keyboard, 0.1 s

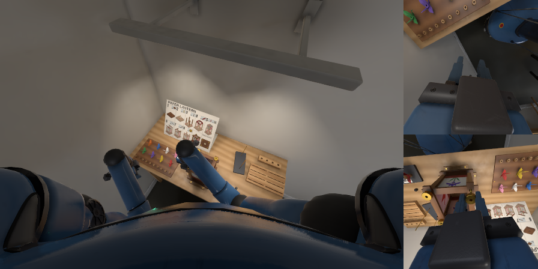R -75 717 250, -3 100 2, -94 -4 33, 23. L -362 747 219, 0 100 0, 50 1 -87, 36. Base. Camera 964, 0 84 54, 100 0 0

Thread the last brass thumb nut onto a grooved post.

R> f4 w1 l1 x23
